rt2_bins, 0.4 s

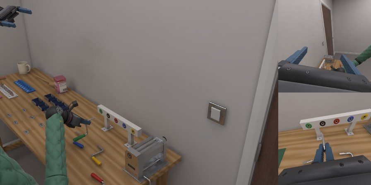R 705 42 126, 83 -5 -56, 0 -100 10, 8. L 562 325 660, 38 -92 -7, -87 -33 -36, 110. Camera 25 -1072 960, 62 64 -45, 72 -69 0

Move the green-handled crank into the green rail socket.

0 166 170 114 143 129 127 255 128 128 128 128 128 128 0
